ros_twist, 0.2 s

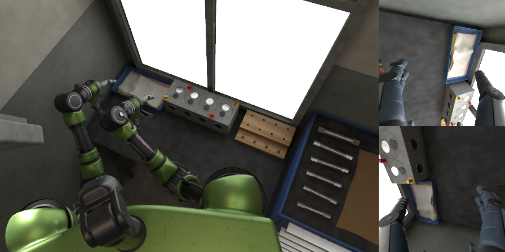R 570 26 185, 26 -18 -95, -77 55 -32, 126, tips 0 -76 145, 12 74 146, -12 74 146. L 682 185 186, 30 -21 -93, 76 -54 37, 126, tips 0 75 145, 12 -74 147, -12 -73 147. Base. Camera -48 -148 1247, 44 0 -90, -15 -99 -7

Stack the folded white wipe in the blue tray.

right_twist: {linear: {x: -0.044, y: 0.000, z: 0.015}, angular: {x: 0.00, y: 0.00, z: 0.00}}
right_gripper: {position: 0.126}
right_thumb: {thumb_x: 0.000, thumb_y: 0.000, thumb_z: 0.000}
right_index: {index_x: 0.000, index_y: 0.000, index_z: 0.000}
right_middle: {middle_x: 0.000, middle_y: 0.000, middle_z: 0.000}
left_twist: {linear: {x: -0.031, y: 0.014, z: 0.017}, angular: {x: 0.01, y: 0.02, z: -0.01}}
left_gripper: {position: 0.126}
left_thumb: {thumb_x: 0.000, thumb_y: 0.000, thumb_z: 0.000}
left_index: {index_x: 0.000, index_y: 0.000, index_z: 0.000}
left_middle: {middle_x: 0.000, middle_y: 0.000, middle_z: 0.000}
cmd_vel: {linear: {x: 0.000, y: 0.000}, angular: {z: 0.00}}
